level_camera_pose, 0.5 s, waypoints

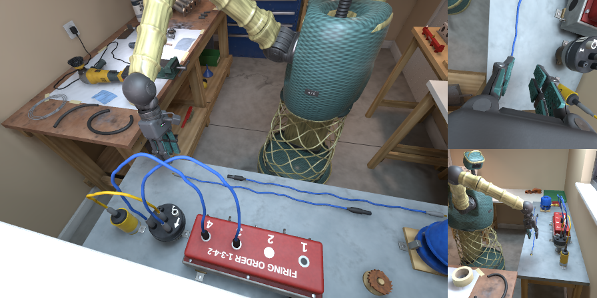R -233 549 422, 11 97 -24, -35 -19 -92, 40. Base. Camera 1536, -6 79 61, 100 8 0
R442637355511597476465481408040 B500500500

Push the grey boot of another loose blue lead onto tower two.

R434661359500600500475500403040
